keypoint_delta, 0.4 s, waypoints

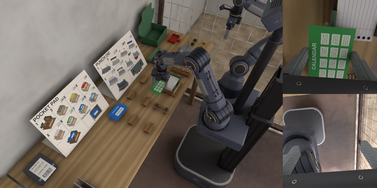R 560 843 1222, 0 100 0, 50 0 87, 110. L 123 1089 993, 0 100 0, 87 0 -50, 76. Base. Camera 1196, 0 77 64, 100 0 0

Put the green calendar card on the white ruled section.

R500500500 L575506554496499503504499499 B500500500
